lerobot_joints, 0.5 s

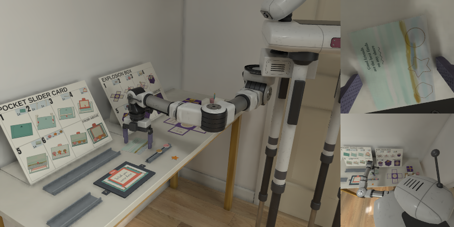R joints -68 88 89 97 92 91 72, 739 174 814, 0 0 -100, -98 21 0, 110. Torso joints 560. Base. Camera 356 1325 1451, 19 -91 -38, -98 -21 1
{"j1.pos": -68.0, "j2.pos": 88.2, "j3.pos": 88.9, "j4.pos": 97.5, "j5.pos": 91.5, "j6.pos": 91.2, "j7.pos": 72.4, "grip.pos": 100, "t1.pos": 559.9, "forward.pos": 0.0, "left.pos": 0.0, "turn_left.pos": 0.0}

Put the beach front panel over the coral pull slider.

{"j1.pos": -68.2, "j2.pos": 87.7, "j3.pos": 89.4, "j4.pos": 97.7, "j5.pos": 92.1, "j6.pos": 90.4, "j7.pos": 72.4, "grip.pos": 89, "t1.pos": 559.7, "forward.pos": 0.0, "left.pos": -0.1, "turn_left.pos": 0.0}
